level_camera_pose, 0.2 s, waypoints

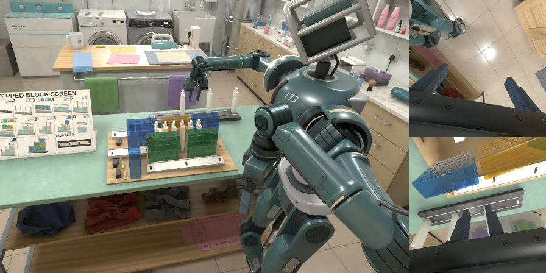R -12 621 1341, -8 95 30, -97 0 -26, 29. L 160 481 517, 0 100 1, -55 1 -83, 110. Base. Camera 855, 4 53 85, 100 -7 0
R497655585492595530403500474029 L540620379500600501445501417110 B500500500

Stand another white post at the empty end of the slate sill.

R500658573493595530403500475029
